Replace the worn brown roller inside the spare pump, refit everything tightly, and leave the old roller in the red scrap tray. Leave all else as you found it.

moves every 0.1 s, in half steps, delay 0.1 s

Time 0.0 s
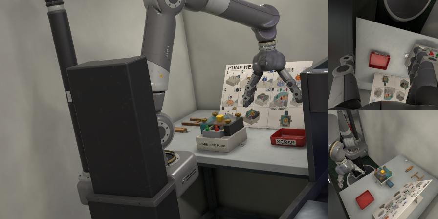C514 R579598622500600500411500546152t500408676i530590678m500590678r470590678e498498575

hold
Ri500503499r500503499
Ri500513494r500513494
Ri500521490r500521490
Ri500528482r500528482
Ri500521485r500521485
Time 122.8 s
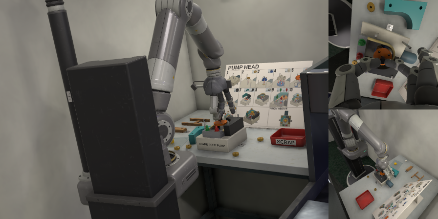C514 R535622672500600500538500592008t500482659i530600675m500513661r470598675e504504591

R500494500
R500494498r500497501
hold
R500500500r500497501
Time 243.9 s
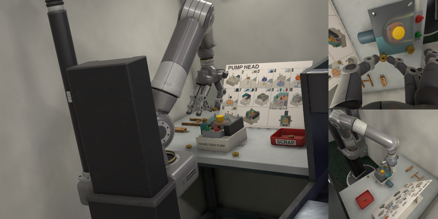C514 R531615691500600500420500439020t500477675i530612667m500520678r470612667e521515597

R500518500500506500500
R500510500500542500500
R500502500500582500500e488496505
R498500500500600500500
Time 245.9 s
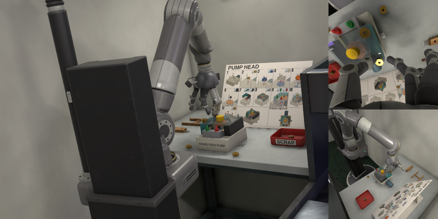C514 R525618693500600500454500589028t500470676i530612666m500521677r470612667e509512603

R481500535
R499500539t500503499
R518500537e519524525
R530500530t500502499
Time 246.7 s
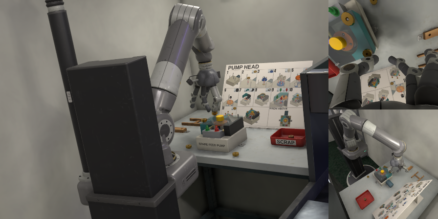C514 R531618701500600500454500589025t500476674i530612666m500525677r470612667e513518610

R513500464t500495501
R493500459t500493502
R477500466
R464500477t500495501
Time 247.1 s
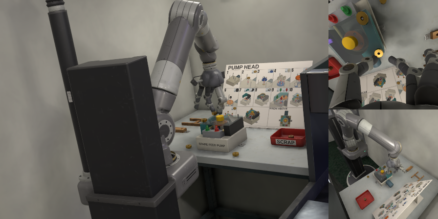C514 R532618694500600500454500589031t500470675i530612666m500524677r470612667e512513604

R461502491t500498501
R461500501t500501500
R465500516t500503500
R474500531t500505499
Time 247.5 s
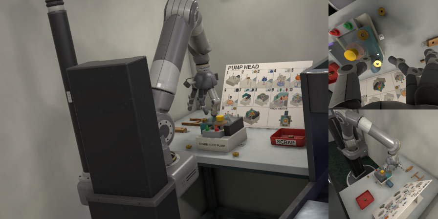C514 R524618694500600500454500589034t500467676i530612666m500524677r470612667e509512604

R491500537t500506499
R509500539t500507499
R527500533t500506499
R538502521t500503499
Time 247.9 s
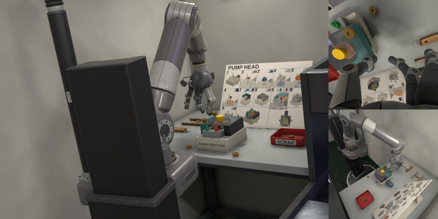C514 R524618702500600500454500589028t500474675i530612666m500525677r470612667e510516610

R542500504
R540500489i500502499m500501500r500502498
R529500474t500497501i500504497r500504497
R517500465
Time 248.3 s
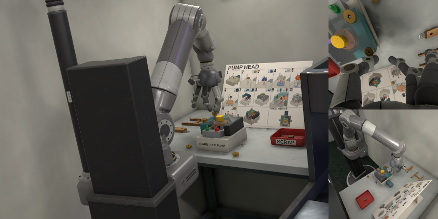C514 R533618700500600500454500589025t500476674i530614665m500525677r470614666e513517609

R499500463t500495502
R481500467t500494502
R467502474
R459502484t500497501
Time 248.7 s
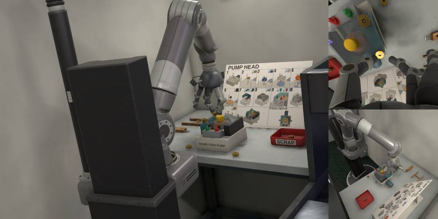C514 R531618693500600500454500589033t500469676i530616664m500525677r470616664e511513603

R457500498
R460500511t500502499e495500505
R471500528t500504499
R485500536t500505499
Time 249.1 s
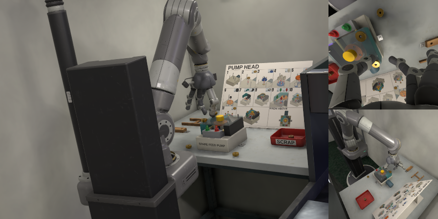C514 R523619695500600500454500589035t500467677i530616664m500525677r470616664e509512604

R503500540t500506498
R520500538t500507498
R535500525
R540500512
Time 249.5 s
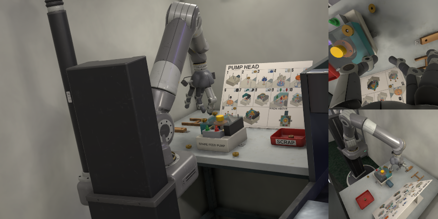C514 R526618702500600500454500589028t500474674i530616663m500525677r470616664e511517610

R538500495
R533500481t500499501
R522500468t500497501
R505500462
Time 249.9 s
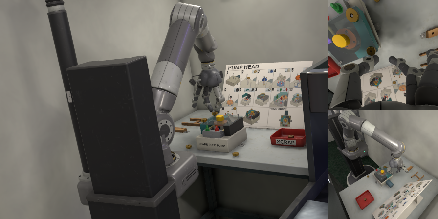C514 R533618699500600500454500589025t500477674i530616663m500525677r470616664e513516608

R486500464t500494502
R474500471t500494502
R475502484t500496501
R486502497
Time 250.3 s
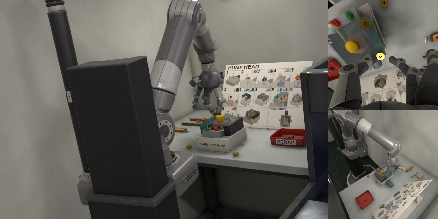C514 R531618693501600500454500589032t500470676i530616663m500525677r470616664e511513603

hold
Rt500502500
R494500501
R480500497t500503499
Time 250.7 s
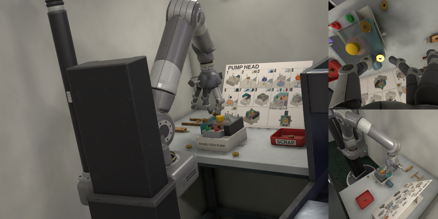C514 R530618693500600500454500589033t500469676i530616663m500525677r470616664e511513603

R466502496t500504499
R461500507t500505499
R466500523t500506499
R479500534t500506498
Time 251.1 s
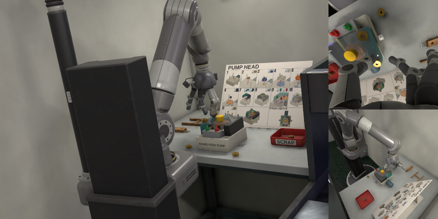C514 R523618694500600500454500589033t500469676i530616663m500525677r470616664e509512604

R497500540t500506498
R513500538t500505498
R529500532
R535500517t500501500
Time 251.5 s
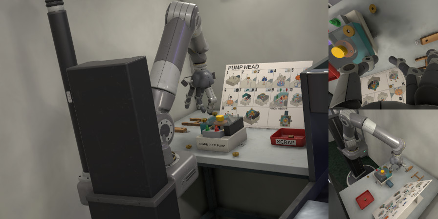C514 R526618702500600500454500589027t500475674i530616663m500525677r470616664e511517610

R537500501t500498501i500502499m500501501r500502498
R535500484t500496502i500505496r500505496
R527500472i500506495r500506495
R511500464t500494502r500505496
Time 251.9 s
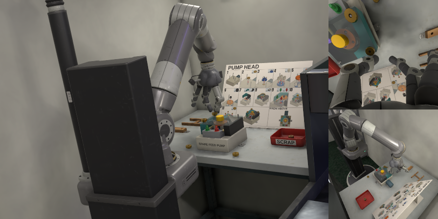C514 R533619699500600500454500589029t500474675i530620661m500527678r470620661e513517608

R490500463t500495501i500503498e497480470
R476500470t500495501
R466500478
R460500488
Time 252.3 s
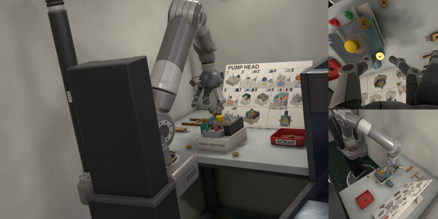C514 R530618693500600500454500589035t500468677i530623658m500527678r470622659e511513603

R459500500
R463500518t500503499
R474500531
R491500539t500504499
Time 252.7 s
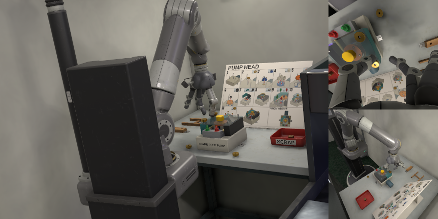C514 R522618696500600500454500589035t500468676i530623659m500527678r470622659e509513605

R509500539t500504499
R527500533t500504499
R539502519t500503500
R542502504t500501500
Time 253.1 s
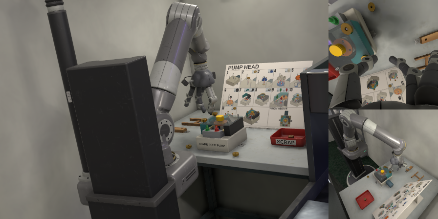C514 R527618702500600500454500589030t500473675i530623659m500527678r470622659e511517610

R540500489
R531500474t500497501
R519500463
R499500463t500495501
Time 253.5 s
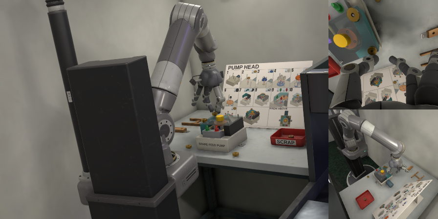C514 R534618698500600500454500589028t500475675i530623659m500527678r470622659e513516607

R481500467t500494501
R467500474t500494501
R461502482
R459502498
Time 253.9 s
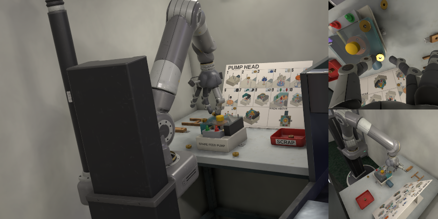C514 R529618692500600500454500589036t500467676i530623659m500527678r470622659e510512603

R460502511t500502500
R472500524t500503500
R485500536
R503500540t500504500
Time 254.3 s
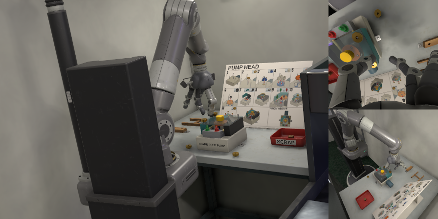C514 R522618697500600500454500589035t500468676i530623659m500527678r470622659e509513606

R520500536t500504499
R537500525t500503499
R543500510
R541502493e522508495
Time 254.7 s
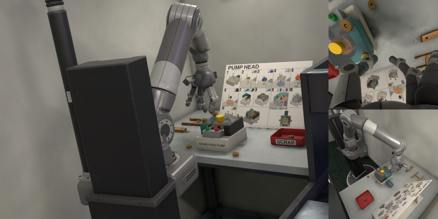C514 R528618703500600500454500589030t500473675i530623659m500527678r470622659e512517611

R536500480t500498501
R522500466
R503500462t500496501
R486500464t500496501
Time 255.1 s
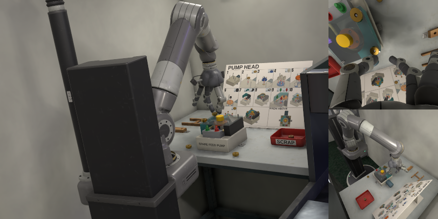C514 R533618697500600500454500589030t500474675i530623659m500527678r470622659e513515606

R476502470t500496501
R483504475t500497501
R496504481
R503502488t500500499
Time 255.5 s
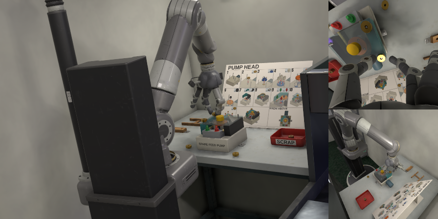C514 R531619691500600500454500589034t500470676i530623659m500527678r470622659e511512602

Rt500501500i500501499r500501499
hold
Rt500501500
R500500500500496500500t500501500r500501499
R500500500500470500500
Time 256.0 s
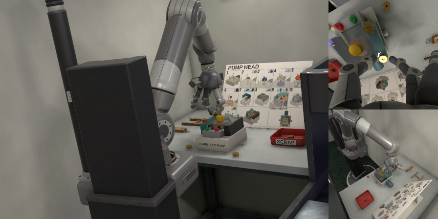C514 R531619691500600500453500589033t500470676i530624658m500527678r470623658e512512602

R500500500500444500500t500501500
R502500500500436500500
R502500500500438500500
R500500500500462500500
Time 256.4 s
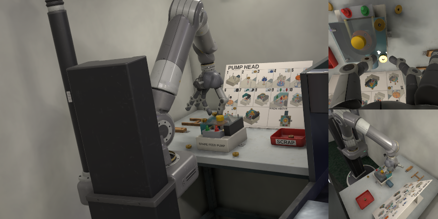C514 R531619691500600500422500563032t500471676i530624658m500527678r470624657e514513601

hold
R500500500
hold
Rt500502500i500502498m500496501r500502498
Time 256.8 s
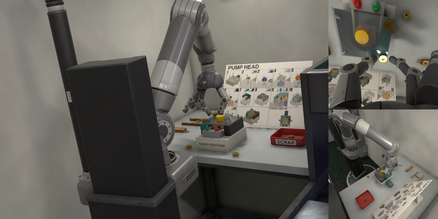C514 R531619691500600500416500554032t500471676i530624658m500527678r470624657e514513601

R500500500500500500500t500507500m500492498
Rt500511498i500502498m500492498
Rt500512497m500492497r500501500
Rt500512497m500492497
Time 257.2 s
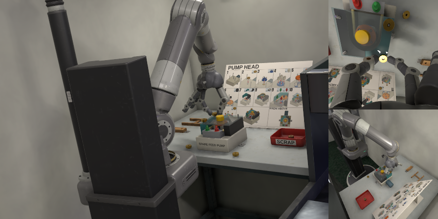C514 R531619691500600500416500554020t500478675i530626656m500521677r470626656e515513601

Rt500512496m500492497
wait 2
Rm500491497r500500499
Rt500510497
Rr500501499
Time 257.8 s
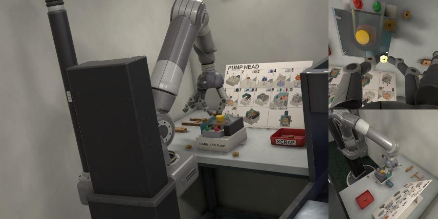C514 R532619691500600500416500554018t500480675i530626656m500521677r470625656e515513601

hold
hold
R498500501500544500500
R498500501500588500500
